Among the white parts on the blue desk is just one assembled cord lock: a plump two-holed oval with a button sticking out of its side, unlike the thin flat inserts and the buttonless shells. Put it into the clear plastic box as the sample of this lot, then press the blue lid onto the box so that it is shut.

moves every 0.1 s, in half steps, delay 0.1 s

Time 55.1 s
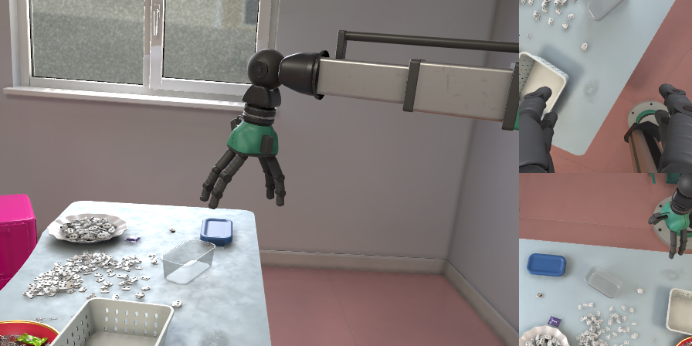C515 R497574478490599502585507553126t518426647i518574647m482574647r482426647e526513467

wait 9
Rt500501500i500499500m500499500r500501500
R496500500502496503500t500509500i500491500m500491500r500509500
R491498501502490506500t500512500i500488500m500488500r500512500
R487496501502484511500t500511500i500489500m500489500r500511500
R482496505504480514500t500508499i500490499m500490499r500510499
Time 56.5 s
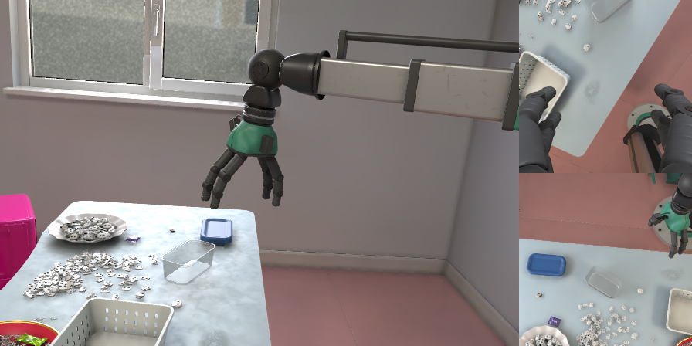C515 R496574478486599503581510557112t518436647i518564647m482564647r482436647e527513467

R479494504506476517500t500506500i500489500m500489500r500511500
R478492502507474519500t500505500i500489500m500489500r500511500
R478490502509474518500t500506500i500488500m500488500r500512500
R476488503509474518500t500507500i500489497m500489497r500511497
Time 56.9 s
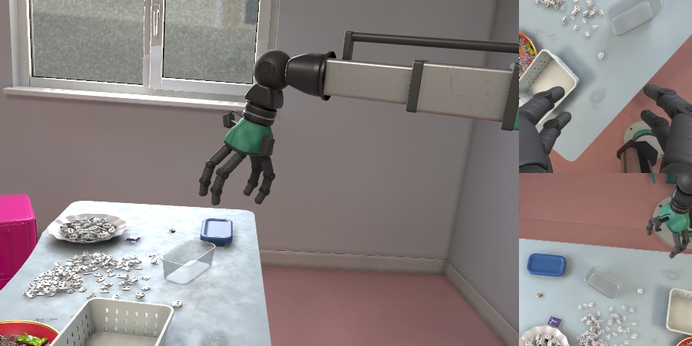C515 R491572479473596503567516572092t518444647i518551647m482551647r482449647e530513467

R474486504509474518500t500508500i500489492m500489492r500511492
R476484503511474517500t500508500i500488486m500488486r500512486
R477484505511474517500t500509497i500488487m500488487r500512487
R475484506511474517500t500509493i500489491m500489491r500511491
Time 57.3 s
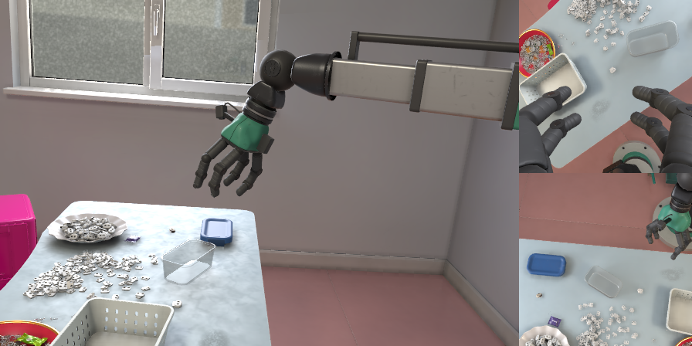C515 R485569479460591504549518585066t518453647i518536637m482536637r482464637e533513467

R474484504511474517500t500509490i500496496m500496496r500504496
R474484504511474517500t500512487i500497499m500497499r500503499
R473484505510472515500t500511490i500497500m500497500r500503500
R473484505510472515500t500509494i500497500m500497500r500503500
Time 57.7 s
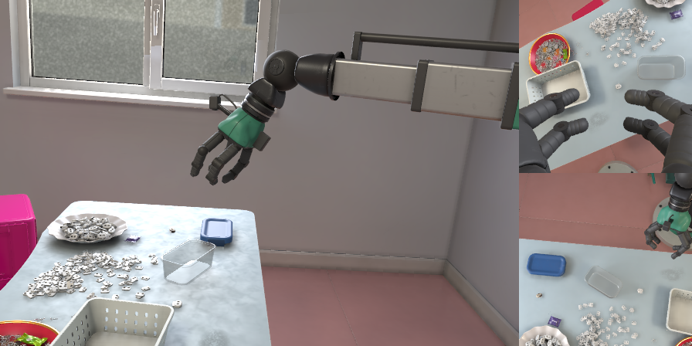C515 R479566480448585501528516595045t518467634i518528631m482528631r482472631e533513470

R473482505510474515500t500504500i500497499m500497499r500503499
R473482505510474515500t500504501i500486494m500486494r500514494
R472482504511472517500t500499500i500499500m500499500r500501500
R472480504511472517500t500501498i500502501m500502501r500498501
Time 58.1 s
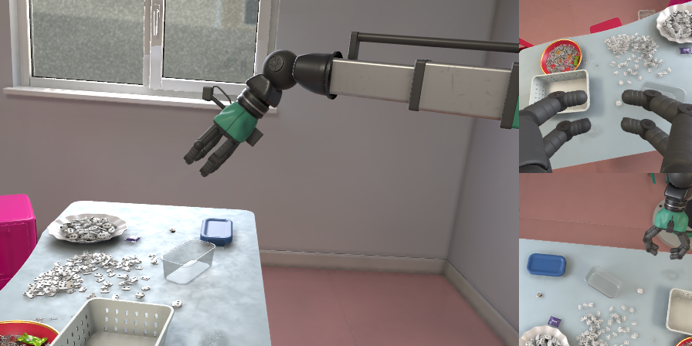C515 R473562481440580496509511599034t518473632i518524629m482524629r482476629e532513473

R475480506511476514500t500500499
R477482505510478512500
R481486503507484512500
R488492503505490508500
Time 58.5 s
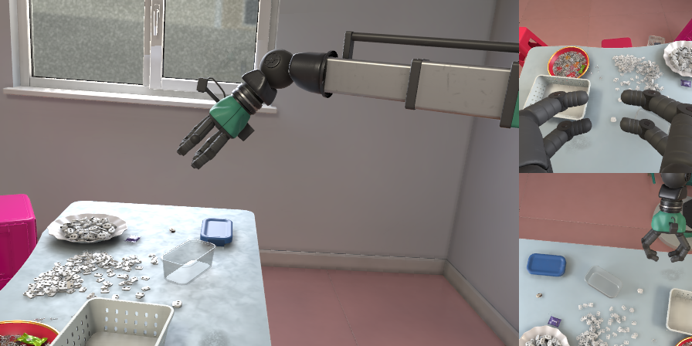C515 R466558482432572490487502599035t518474631i518525630m482525630r482475630e531513477

R494496502502494503500
hold
hold
hold
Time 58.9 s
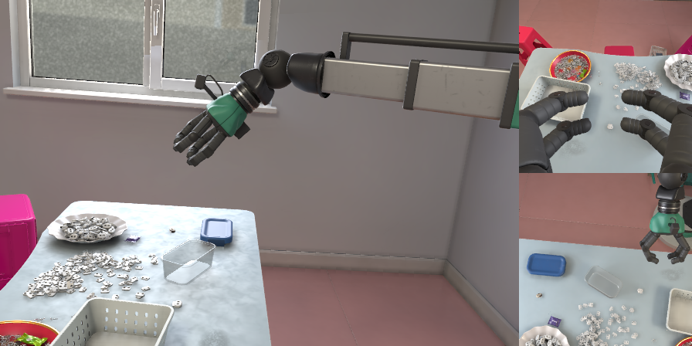C515 R465557482430571488483500599035t518474631i518525630m482525630r482475630e530513478

hold
R500506500e499506498
R500516500e499516498
R500526500e500526500
R500534500e500534500
R500540500e499540498
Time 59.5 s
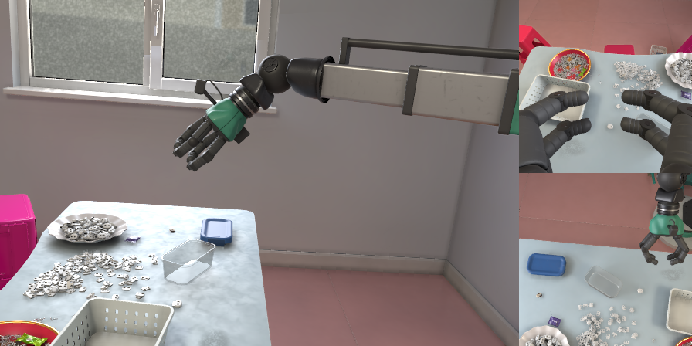C515 R465560482430571488483500599035t518474631i518525630m482525630r482475630e530516478

R500546500e497542499
R500554500e494542499
R500556500e494544499
R500552500e497542499
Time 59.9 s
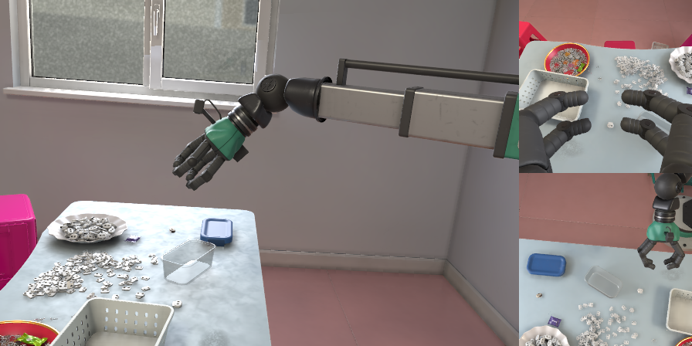C515 R465570482431572488483500599035t518474631i518525630m482525630r482475630e530526478

R500548500e499542498
R500550500e499542498
R500550500e497542499
R500550500e499542498
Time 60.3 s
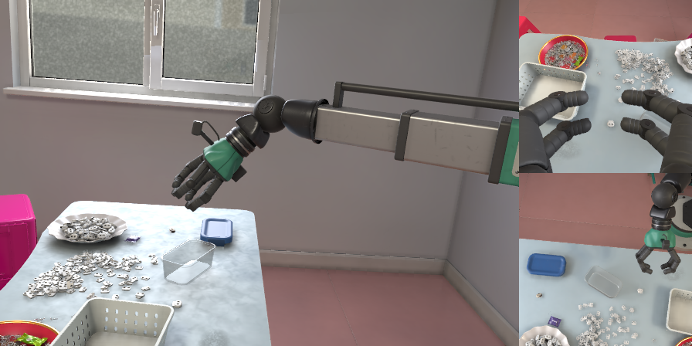C515 R465581482432572488483500599035t518474631i518525630m482525630r482475630e529538478

R500548500e500542500
R500550500e500542500
R500550500e499542498
R500550500e499542498
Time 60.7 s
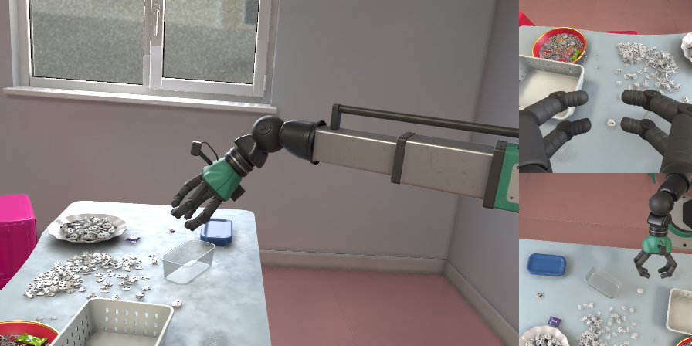C515 R465591482432572488483500599035t518474631i518525630m482525630r482475630e529548478

R500550500e499542498
R500548500e500542500
R500552500e497542499
R500550500e497542499
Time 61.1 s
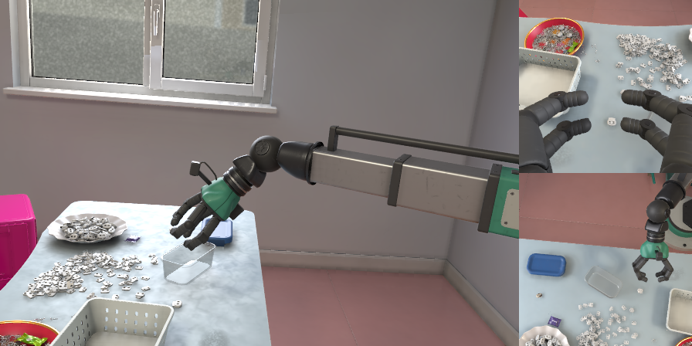C515 R465600482432572488483500599035t518474631i518525630m482525630r482475630e530556478

R500548500e500542500
R500548500e500542500
R500550500e500542500
R500550500e497542499
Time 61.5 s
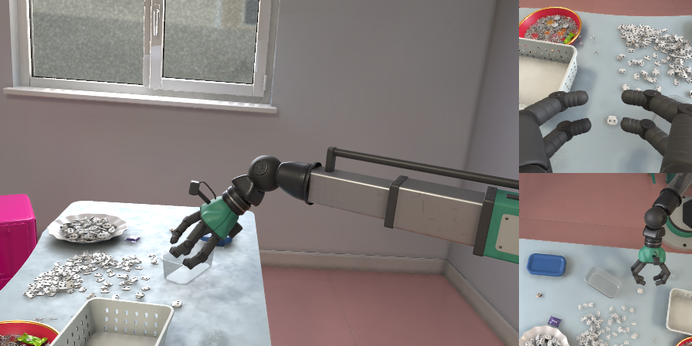C515 R465611482431572488483500599035t518474631i518525630m482525630r482475630e530568478

R500550500e499542498
R500550500e500542500
R500548500e500542500
R500544500e503542501
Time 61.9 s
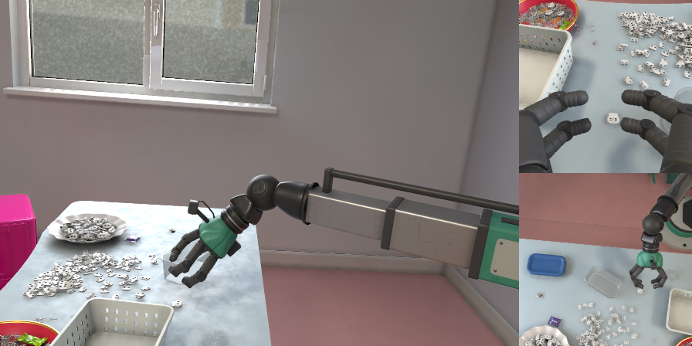C515 R465621482432572488483500599035t518474631i518525630m482525630r482475630e530578478

R500536500e506542501
R500526500e503530501
R500516500e500516500
hold
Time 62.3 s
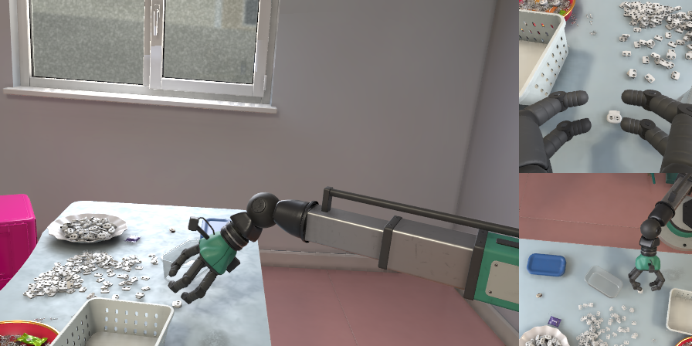C515 R465628482430571488484500599035t518474631i518525630m482525630r482475630e530585478

hold
hold
hold
R495506503501504497500
R489512509502506492500
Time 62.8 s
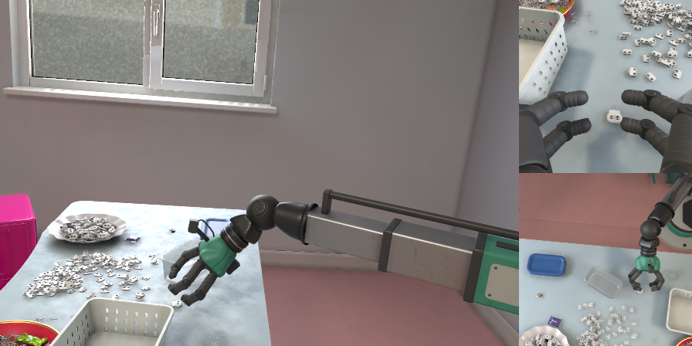C515 R465629482430571488483500599035t518474631i518525630m482525630r482475630e530585478

R486516511502510489500
R485520510501510487500
R488522507501508483500
R493522507501504483500
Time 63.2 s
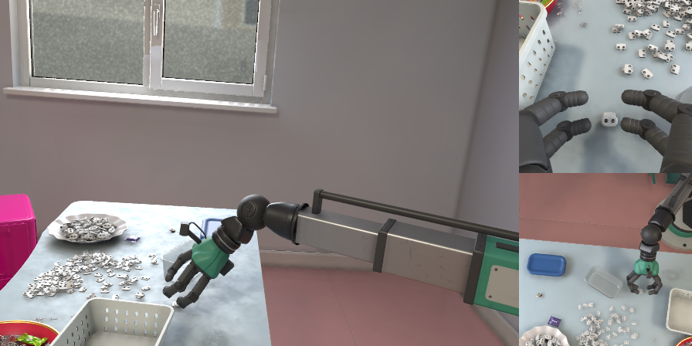C515 R462633484437577494490500600035t518474631i518525630m482525630r482475630e522585477

R497518502502502485500
R500518500501502487500t500506500i500496500m500496500r500504500
R499512498501500490500t500507500i500495500m500495500r500505500
R499508498500500493500
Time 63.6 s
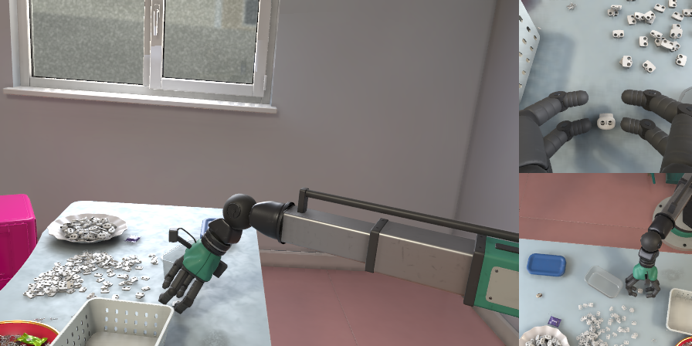C515 R462637485445583496492500600034t518475631i518525630m482525630r482475630e518585477

Ri500495500m500495500r500505500
Ri500495500m500495500r500505500
Rt500501499i500495500m500495500r500505500
Rt500503499i500495500m500495500r500505500
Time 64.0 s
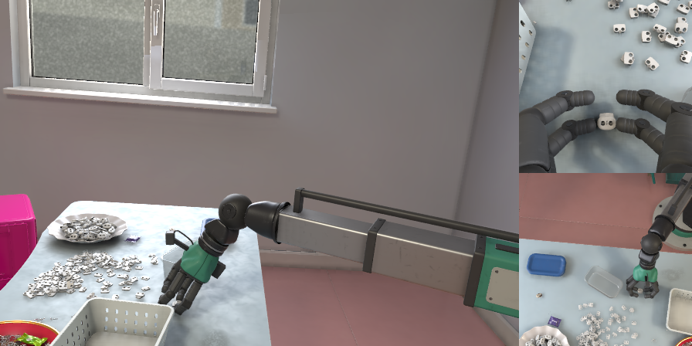C515 R462638485448585496492500600021t518481631i518519630m482519630r482481630e517585477

Rt500503500i500495500m500501500r500499500
Rt500503500i500495500m500501500r500499500
Rt500503500i500495500
Rt500504500i500495500
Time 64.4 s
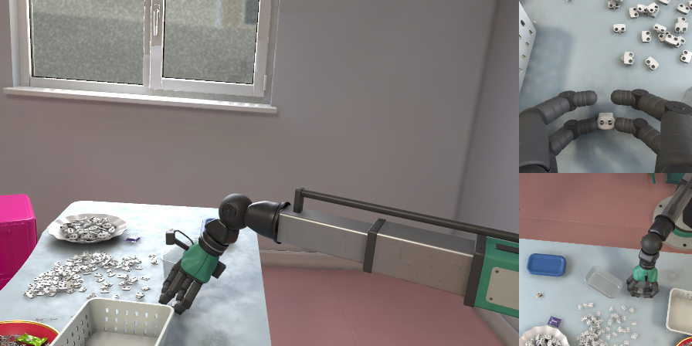C515 R462638485448585496492500600012t518485630i518512630m482518631r482482631e517585477

Ri500495500
Rt500503500i500495500
Rt500503500i500495500
Rt500503500
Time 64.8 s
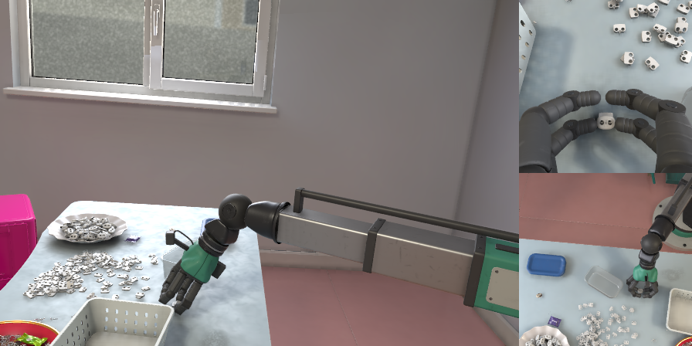C515 R462638485448585496492500600002t518488630i518507631m482518631r482482631e517585477

Rt500503500
Rt500503500
Rt500503500
Rt500504500
Rt500504500
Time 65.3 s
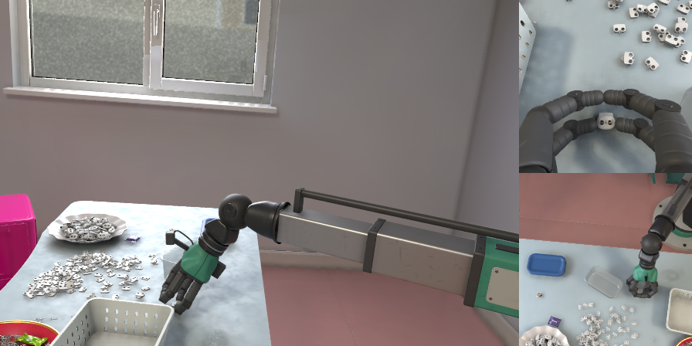C515 R462638485448585496492500600000t518492631i518505631m482518631r482482631e517585477

Rt500500499i500497498m500498499r500502499
Rt500501498i500495497m500495498r500505498
hold
Ri500495498
hold
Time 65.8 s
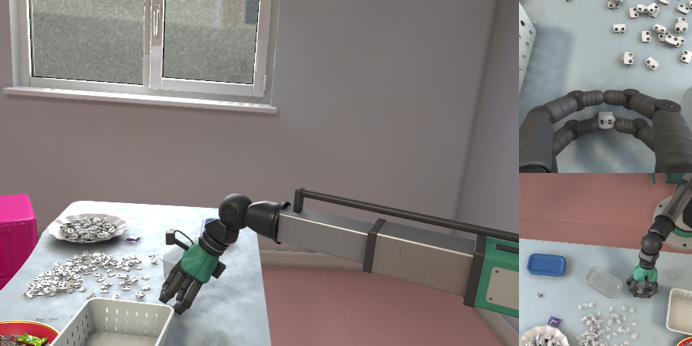C515 R462638485448585496492500600000t518492631i518505631m482517630r482483630e517585477

R500498500
R500486500e499486503
R500470500e498470501
R500456500t500501499i500497498e501460502
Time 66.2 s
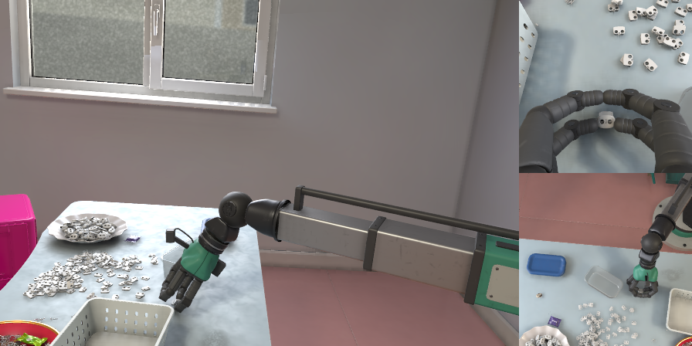C515 R462634485447585496492500600000t518492631i518504631m482517630r482483630e517582477

R500446500e506456501
R500444500e506456501
R500448500e503458501
R498448501e501458502
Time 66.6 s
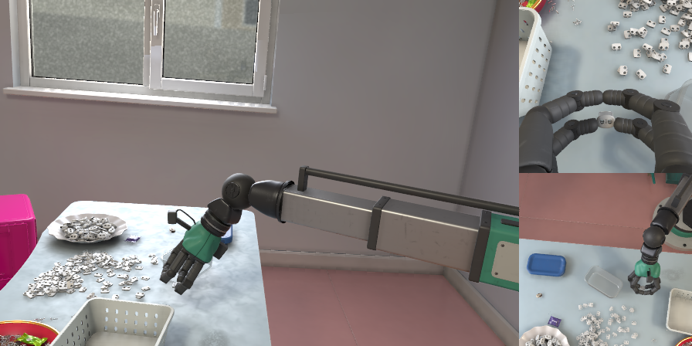C515 R462624485446584496492500600000t518491631i518504631m482517630r482483630e517572477

R500448500e501458502
R500450500e500458500
R500454500e498458501
R500464500e491458501
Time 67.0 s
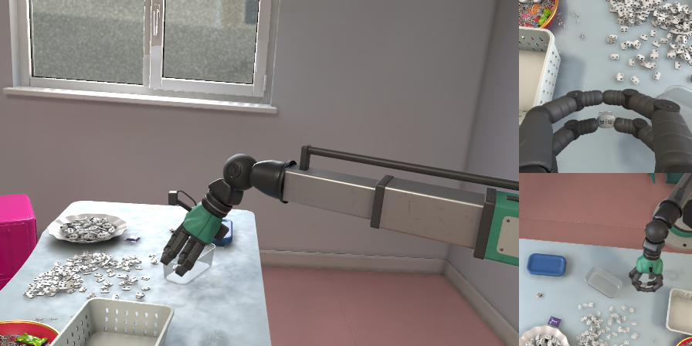C515 R462615485446584496492500600000t518491631i518504631m482517630r482483630e517565477

R500480500e494476502
hold
hold
Ri500498498
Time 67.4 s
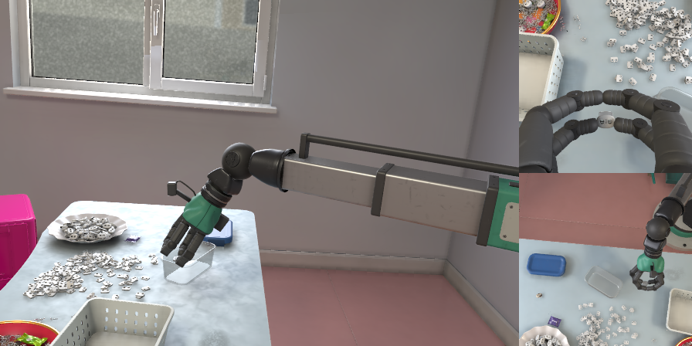C515 R462611485448585496492500600000t518491631i518504631m482517630r482483630e517559477

hold
hold
Rt500501499
hold
hold
Rt500501499
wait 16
R502502515499504498500
R502504534497510495500
R505506556493518493500
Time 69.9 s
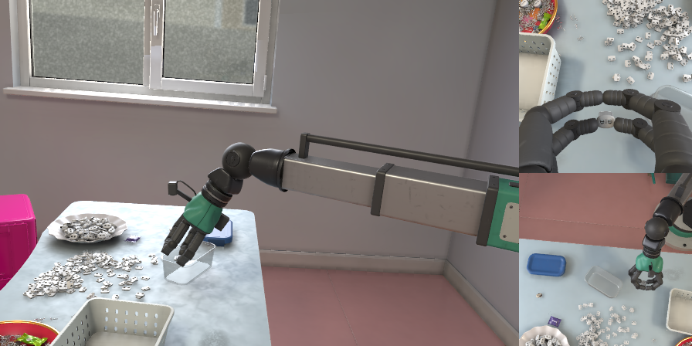C515 R462612489449586497496501600000t518491630i518504630m482517630r482483630e516559480

R506508570494524490500
R507514578493526485500
R506516577494526483500
R504520571493524478500
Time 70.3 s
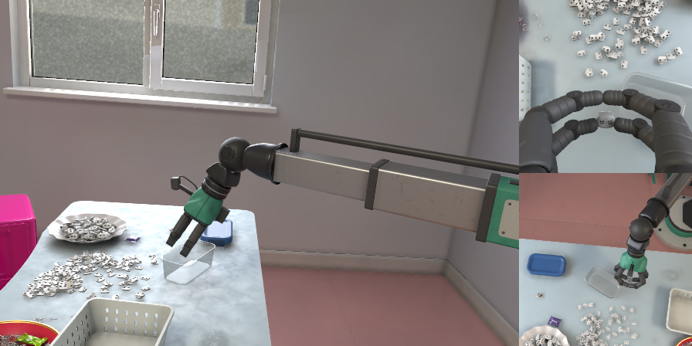C515 R463614503456590501513506599000t518491630i518504630m482517630r482483630e513559489

R504518559496520474500
R503518553496518472500
R502516548496516472500
R502512544496514472500i500497499
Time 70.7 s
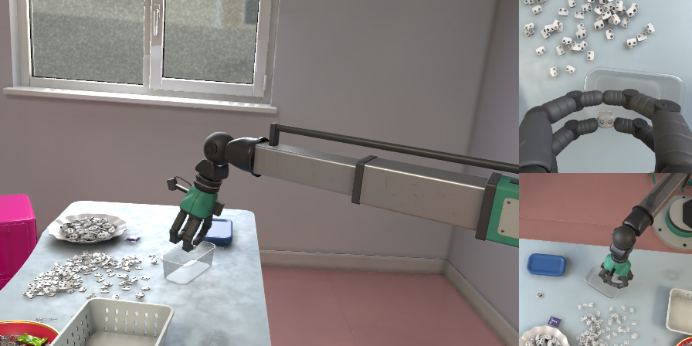C515 R464619517477597503530504595000t518491630i518504630m482517630r482483630e500559504

R500508538497514473500
R500504531499512479500
R501502521500508488500
R501502509498504494500
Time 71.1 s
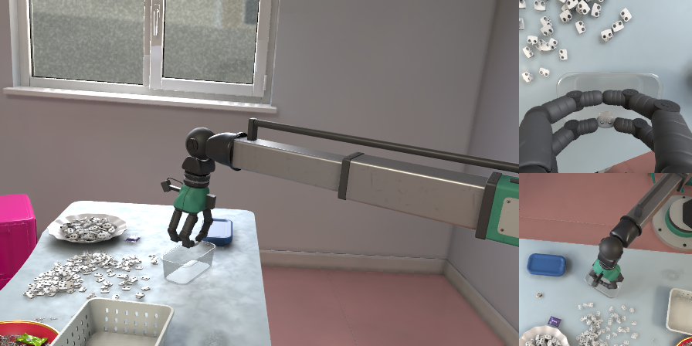C515 R465620524492600503539500592000t518491630i518504630m482517630r482483630e491559510

R501502502501500497500
R500500500
hold
hold
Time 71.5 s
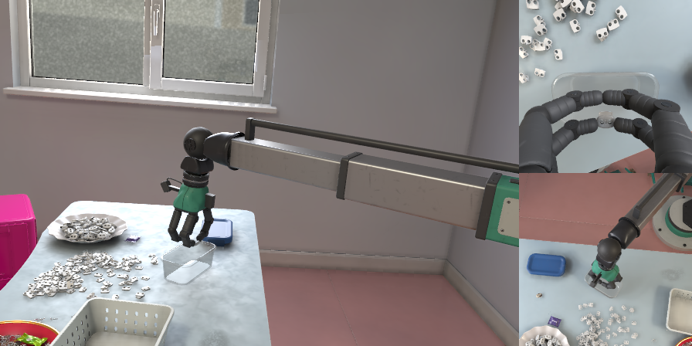C515 R465620525494600503539500592000t518491630i518504630m482517630r482483630e491559510

hold
R499504498
R500518500e500516500
R500534500e501534502
R500548500e499542503
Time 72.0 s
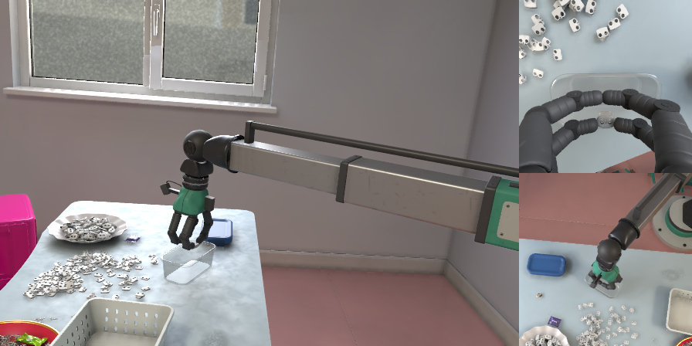C515 R465624525494600503539500592000t518491630i518504630m482517630r482483630e491563510

R500552500e498544501
R500554500i500498498e498544501
R500548500e500542500
R500534500e500534500
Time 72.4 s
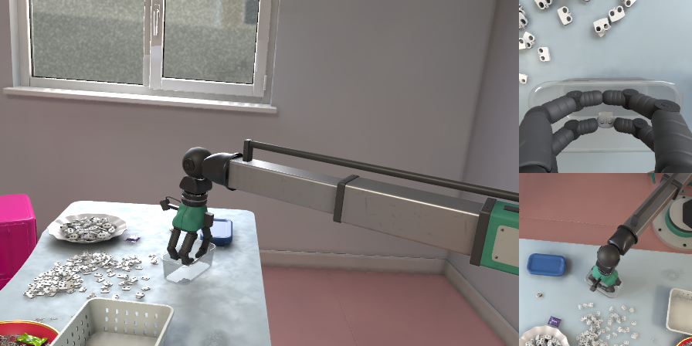C515 R465634525494600503539500592000t518491630i518504630m482517630r482483630e491573510

hold
Ri500498499
R500498500
hold
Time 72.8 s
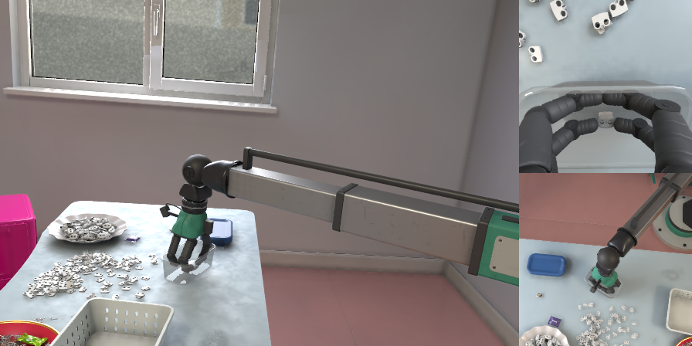C515 R465636525494600503539500592000t518491630i518504630m482517630r482483630e491575510

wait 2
Rt500499499i500502499m500498499r500502499
Rt500493500i500510500m500500499r500500499
Rt500489500i500515500m500502500r500498500
Rt500490501i500514501
Rt500495501m500502501r500498501
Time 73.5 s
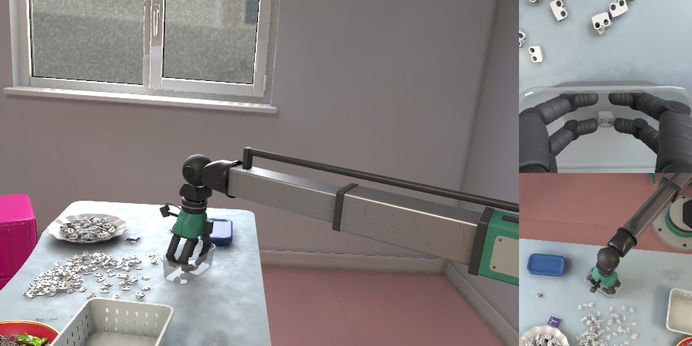C515 R465636525494600503539500592019t518481630i518516630m482518630r482482630e491575510

hold
Ri500501500
Rt500501500i500499500
Ri500499500
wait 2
R500498500
R500486500e500486500
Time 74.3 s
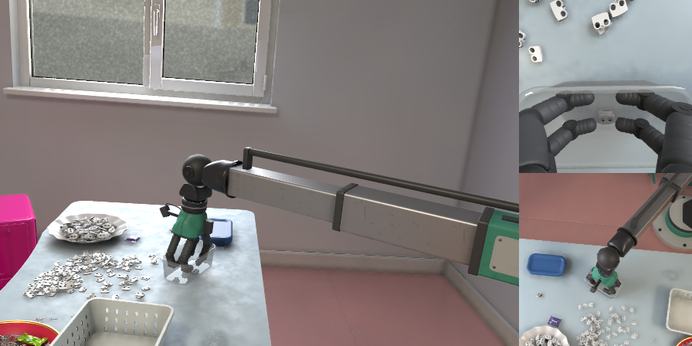C515 R465636525494600503539500592022t518481631i518519630m482519631r482481631e491575510

R500470500e500470500
R500454500e500460500
R500446500e503456501
R500442500e503456501
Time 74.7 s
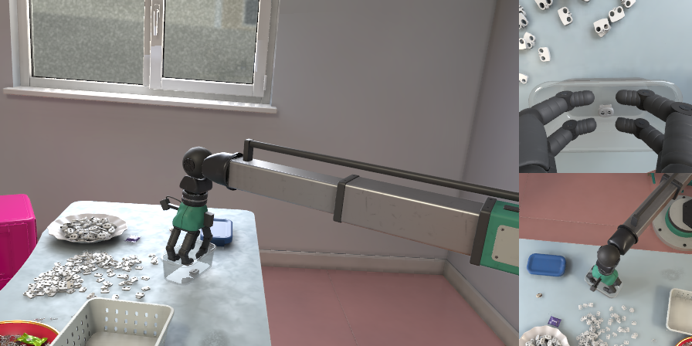C515 R465629525494600503539500592022t518481631i518519630m482519631r482481631e491567510

R500444500e500458500
R500446500e500458500
R500452500e498458501
R500468500e498468501
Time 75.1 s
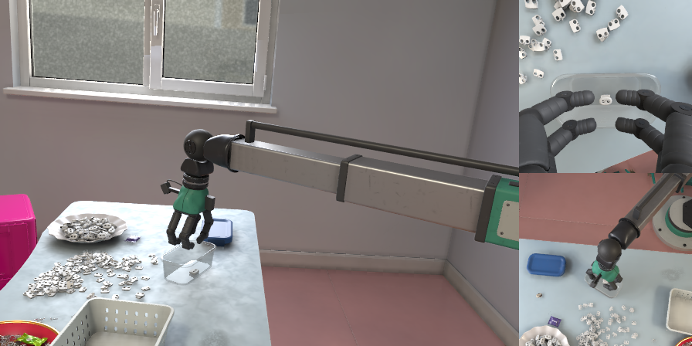C515 R465619525493600503539500592022t518481631i518519630m482519631r482481631e491556510

hold
hold
hold
hold
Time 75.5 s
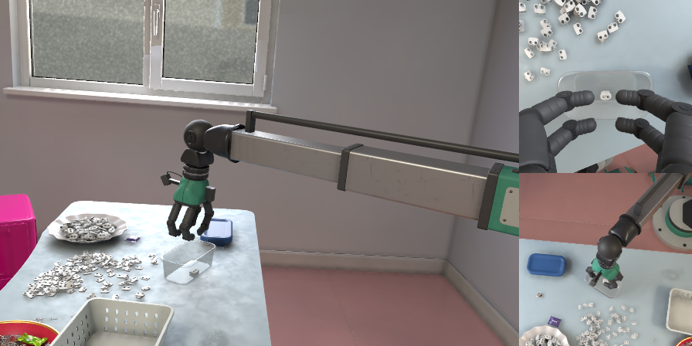C515 R465616525494600503539500592022t518481631i518519630m482519631r482481631e491555510

R503498508502504503500
R505498518504510507500
R506496529506516510500
R507496538510520515500t500496500i500504500m500504500r500496500
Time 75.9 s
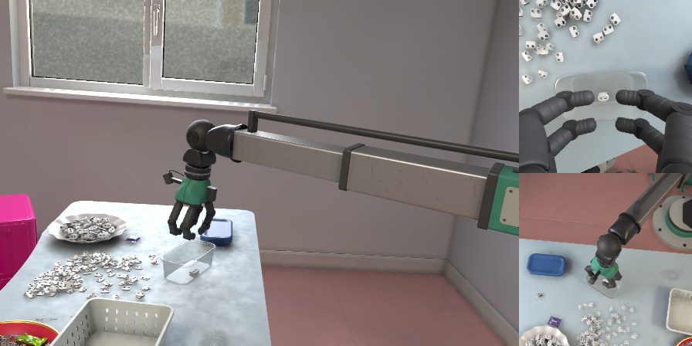C515 R466616527490599506544499590022t518481631i518519630m482519631r482481631e494555512

R512494545512524516500t500487500i500513500m500513500r500487500
R512492549513526518500t500485506i500521511m500521511r500479511
R511490552513526518500t500481513i500526516m500526516r500474516
R511488552512526516500t500476514i500527513m500527513r500473513
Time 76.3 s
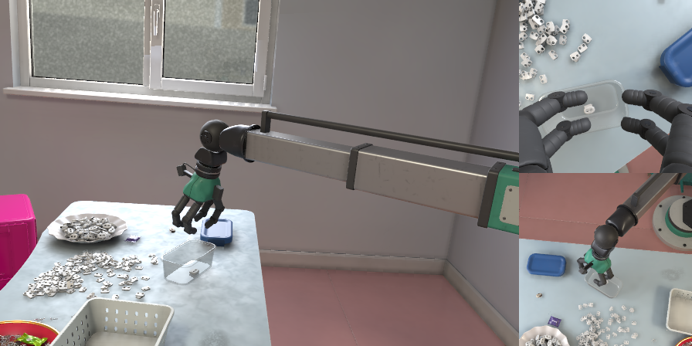C515 R468614538480596517560498580050t518468634i518534637m482534637r482466637e502555515

R513486554512528516500t500473509i500524506m500524506r500476506
R511486555513528513500i500515502
R512486556514528510500m500508500r500492500
R510486557514530510500
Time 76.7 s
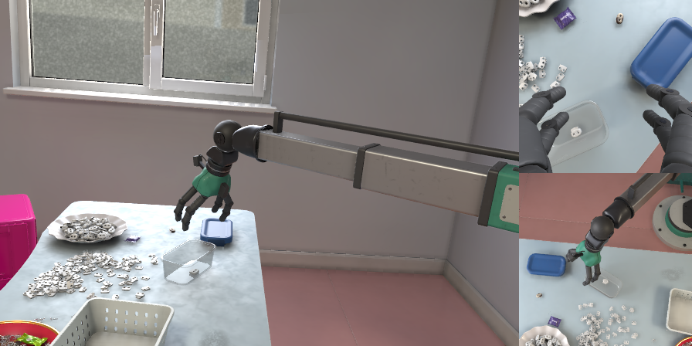C515 R470612549475592529574499567103t518441646i518560646m482560647r482440647e506555517

R510484557513532509500t500499500
R511486559511532507500
R512488561511530507500
R513490562510532505500
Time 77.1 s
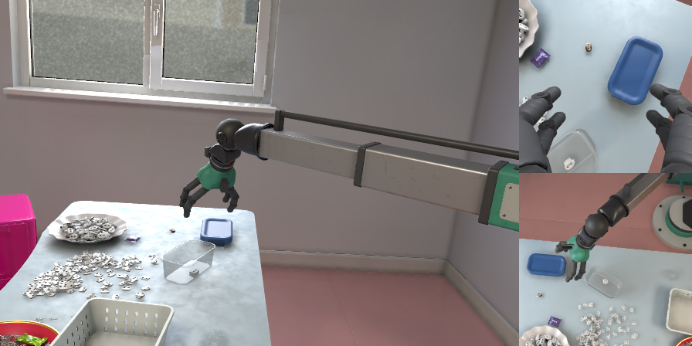C515 R472608564478587544589500545109t518438646i518563647m482562646r482438646e506555523

R512490564508532502500
R509492563507532500500
R510494560506532501500
R509494556506528501500
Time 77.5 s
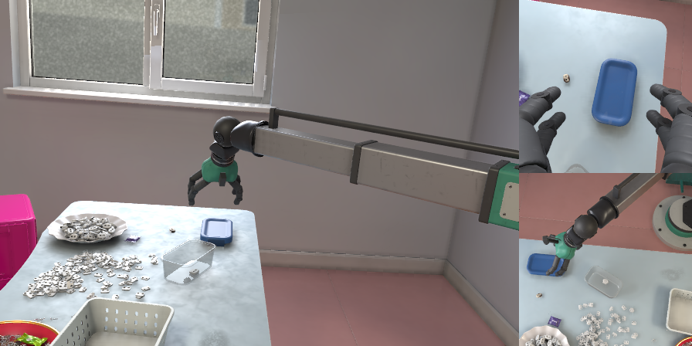C515 R475606577487584553597499525109t518438646i518563647m482562646r482438646e503555530

R508496542506522501500
R504496528503516501500
R502498515
hold
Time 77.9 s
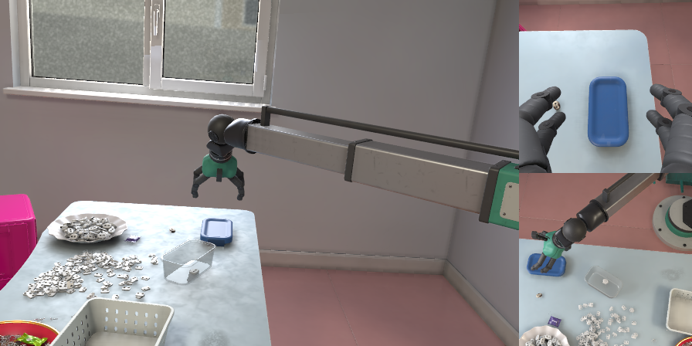C515 R476605587496582557600500507109t518438646i518563647m482562646r482438646e498555538

hold
hold
hold
R500508500e501510497
R500522500e501524497
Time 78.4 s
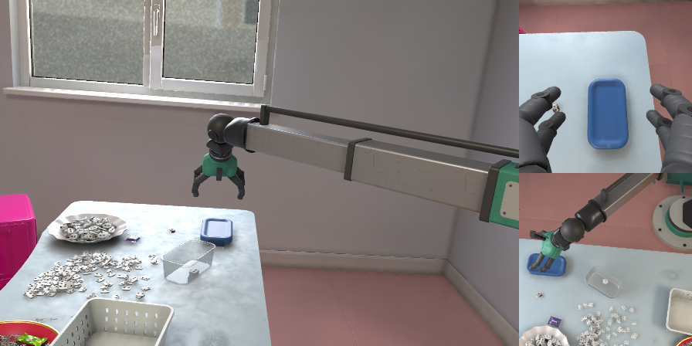C515 R476605587496582557600500507109t518438646i518563647m482562646r482438646e499555537

R500538500e500536500
R500550500e499542503
R500556500e499544506
R500556500e499544506
